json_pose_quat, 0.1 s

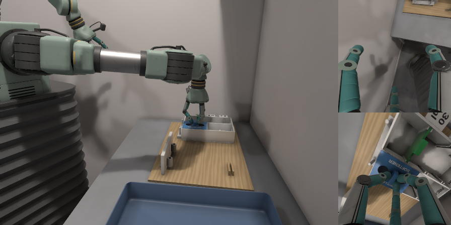R 550 -428 84, -1 2 -100, 42 -91 -2, 12, tips 0 -18 145, 8 9 144, -8 9 143. L 403 -2 338, 42 -12 -90, -36 -93 -5, 142, tips 0 82 147, 71 -41 147, -71 -41 147. Base. Camera -253 -833 433, 78 53 -33, 56 -83 -1
{"right": {"position": [0.550, -0.428, 0.084], "rotation": [0.010, -0.977, -0.213, 0.001], "gripper": 0.012, "thumb": [0.000, -0.018, 0.145], "index": [0.008, 0.009, 0.144], "middle": [-0.008, 0.009, 0.143]}, "left": {"position": [0.403, -0.002, 0.338], "rotation": [0.017, 0.957, -0.186, 0.221], "gripper": 0.142, "thumb": [0.000, 0.082, 0.147], "index": [0.071, -0.041, 0.147], "middle": [-0.071, -0.041, 0.147]}, "base": [0.000, 0.000, 0.000]}

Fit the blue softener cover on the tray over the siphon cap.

{"right": {"position": [0.546, -0.428, 0.117], "rotation": [0.011, -0.977, -0.213, -0.003], "index": [0.007, 0.009, 0.143]}}
